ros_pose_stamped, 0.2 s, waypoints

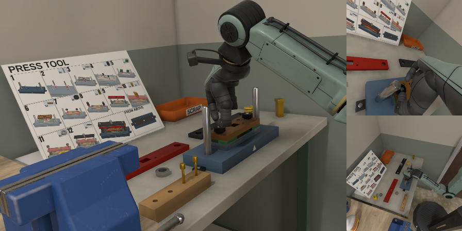R 396 272 86, 1 0 -100, 99 10 1, 20, tips 22 29 129, 23 84 131, 8 52 89, -13 48 80. Base. Camera -358 383 306, 97 0 -24, -2 -100 -8
pose: {position: {x: 0.3962, y: 0.2722, z: 0.0856}, orientation: {x: 0.670, y: 0.742, z: 0.004, w: 0.003}}
gripper: {position: 0.0200}
thumb: {thumb_x: 0.0224, thumb_y: 0.0287, thumb_z: 0.1288}
index: {index_x: 0.0229, index_y: 0.0836, index_z: 0.1306}
middle: {middle_x: 0.0080, middle_y: 0.0520, middle_z: 0.0890}
ring: {ring_x: -0.0135, ring_y: 0.0484, ring_z: 0.0795}
base: {forward: 0.0000, left: 0.0000, turn_left: 0.000}

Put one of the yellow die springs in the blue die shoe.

pose: {position: {x: 0.3961, y: 0.2726, z: 0.0943}, orientation: {x: 0.670, y: 0.742, z: 0.002, w: 0.003}}
gripper: {position: 0.0205}
thumb: {thumb_x: 0.0227, thumb_y: 0.0286, thumb_z: 0.1287}
index: {index_x: 0.0230, index_y: 0.0843, index_z: 0.1305}
middle: {middle_x: 0.0080, middle_y: 0.0524, middle_z: 0.0887}
ring: {ring_x: -0.0135, ring_y: 0.0484, ring_z: 0.0796}
base: {forward: 0.0002, left: 0.0000, turn_left: -0.001}
